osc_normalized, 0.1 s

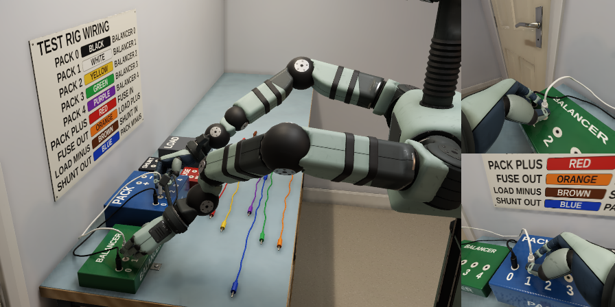R 693 4 106, 16 72 -67, 98 -17 5, 2, tips 14 28 104, 13 48 105, 5 37 55, -8 35 49. L 693 240 72, 72 -21 -66, -26 -97 2, 1, tips 13 -30 105, 13 -50 105, 6 -38 54, -8 -36 48. Base. Camera 306 1051 678, 17 -90 -40, -98 -19 1

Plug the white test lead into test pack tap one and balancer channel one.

[0.000, 0.000, 0.000, 0.000, 0.000, 0.000, 1.00, 0.002, 0.007, 0.000, 0.006, -0.012, 0.000, 0.000, 0.000, 0.000, -0.006, 0.006, -0.007, 0.000, 0.000, 0.000, 0.000, 0.000, 0.000, 1.00, 0.001, -0.008, 0.001, 0.006, 0.012, 0.000, 0.000, 0.000, 0.000, 0.000, 0.000, 0.000, 0.000, 0.000, 0.000]
